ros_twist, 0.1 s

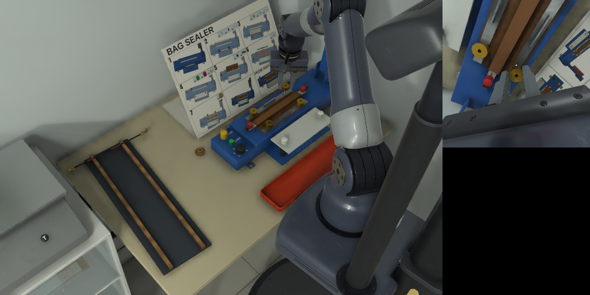R 475 -283 103, 0 0 -100, 75 66 0, 24. Base. Camera -176 714 1185, 44 -47 -76, -73 -68 0

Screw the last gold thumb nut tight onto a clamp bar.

twist: {linear: {x: 0.000, y: 0.004, z: -0.027}, angular: {x: 0.00, y: 0.00, z: 0.00}}
gripper: {position: 0.000}
cmd_vel: {linear: {x: 0.000, y: 0.000}, angular: {z: 0.00}}
